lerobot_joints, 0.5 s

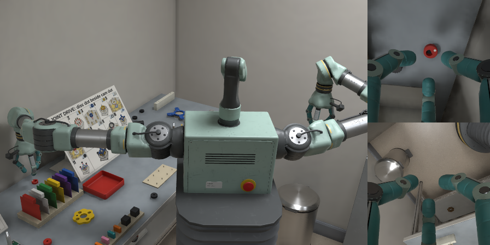R joints 128 78 -103 123 -120 134 88, 332 -391 270, 0 -1 -100, 0 100 -1, 30, tips 0 -23 147, 20 11 146, -20 12 146. L joints 124 90 -135 57 -113 96 34, 283 760 75, 0 0 -100, -12 99 0, 37, tips 0 26 147, 23 -13 147, -23 -14 147. Torso joints 338. Base. Camera -1046 143 1004, 88 0 -47, 0 -100 1
{"right_j1.pos": 128.2, "right_j2.pos": 77.5, "right_j3.pos": -103.2, "right_j4.pos": 123.2, "right_j5.pos": -119.5, "right_j6.pos": 133.7, "right_j7.pos": 87.9, "right_grip.pos": 21, "right_thumb_x.pos": 0.0, "right_thumb_y.pos": -23.4, "right_thumb_z.pos": 146.5, "right_index_x.pos": 20.0, "right_index_y.pos": 11.2, "right_index_z.pos": 146.1, "right_middle_x.pos": -20.1, "right_middle_y.pos": 11.6, "right_middle_z.pos": 146.3, "left_j1.pos": 123.7, "left_j2.pos": 90.2, "left_j3.pos": -135.0, "left_j4.pos": 56.9, "left_j5.pos": -113.0, "left_j6.pos": 96.4, "left_j7.pos": 33.8, "left_grip.pos": 26, "left_thumb_x.pos": 0.0, "left_thumb_y.pos": 26.2, "left_thumb_z.pos": 147.0, "left_index_x.pos": 23.1, "left_index_y.pos": -13.2, "left_index_z.pos": 147.1, "left_middle_x.pos": -23.2, "left_middle_y.pos": -13.6, "left_middle_z.pos": 146.9, "t1.pos": 337.9, "forward.pos": 0.0, "left.pos": 0.0, "turn_left.pos": 0.0}

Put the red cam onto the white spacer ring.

{"right_j1.pos": 128.0, "right_j2.pos": 77.5, "right_j3.pos": -103.0, "right_j4.pos": 123.2, "right_j5.pos": -119.6, "right_j6.pos": 133.9, "right_j7.pos": 87.9, "right_grip.pos": 21, "right_thumb_x.pos": 0.0, "right_thumb_y.pos": -23.2, "right_thumb_z.pos": 146.5, "right_index_x.pos": 19.8, "right_index_y.pos": 11.4, "right_index_z.pos": 146.1, "right_middle_x.pos": -20.2, "right_middle_y.pos": 11.8, "right_middle_z.pos": 146.3, "left_j1.pos": 103.2, "left_j2.pos": 84.9, "left_j3.pos": -132.3, "left_j4.pos": 52.7, "left_j5.pos": -93.6, "left_j6.pos": 80.3, "left_j7.pos": 23.0, "left_grip.pos": 26, "left_thumb_x.pos": 0.0, "left_thumb_y.pos": 26.1, "left_thumb_z.pos": 147.0, "left_index_x.pos": 23.0, "left_index_y.pos": -13.3, "left_index_z.pos": 147.2, "left_middle_x.pos": -23.1, "left_middle_y.pos": -13.1, "left_middle_z.pos": 146.4, "t1.pos": 337.8, "forward.pos": -0.1, "left.pos": 0.1, "turn_left.pos": 0.0}
